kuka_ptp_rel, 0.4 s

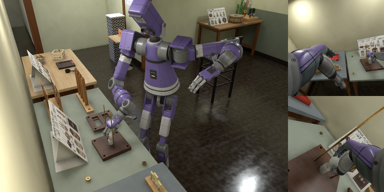R joints 38 14 -59 90 -23 -85 68, 479 -75 104, 18 -27 -95, 95 -22 24, 34, tips 15 22 124, 23 70 125, 6 70 125, -10 43 56. L joints 86 125 -67 119 140 -50 -23, 288 400 490, 17 -38 -91, -95 20 -26, 96, tips 15 12 123, 21 -106 124, 4 -106 125, -13 -107 122. Torso joints 520. Base. Camera 1375 747 1095, -73 -45 -51, -52 85 -2

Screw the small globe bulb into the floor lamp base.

R: PTP_REL {A1 1.06, A2 -7.99, A3 3.44, A4 -8.73, A5 -4.38, A6 -8.66, A7 6.60}
R: GRIP(19.1)
